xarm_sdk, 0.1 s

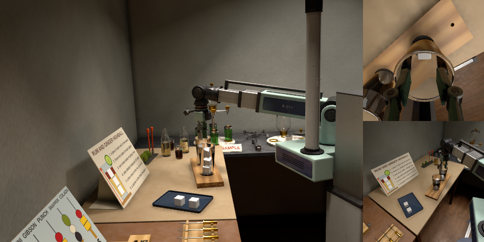R 466 445 168, 0 0 -100, 64 -77 0, 37. Base. Camera -1237 1023 614, 95 -26 -20, -28 -96 -6
arm.set_servo_cartesian([465.6, 444.7, 168.1, -179.9, -0.2, 40.0])
arm.set_gripper_position(327)
base.move(0.0, 0.0, 0.0)

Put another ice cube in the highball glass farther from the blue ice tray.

arm.set_servo_cartesian([446.8, 469.0, 194.4, -179.9, -0.2, 40.0])
base.move(-0.2, 0.1, 0.0)
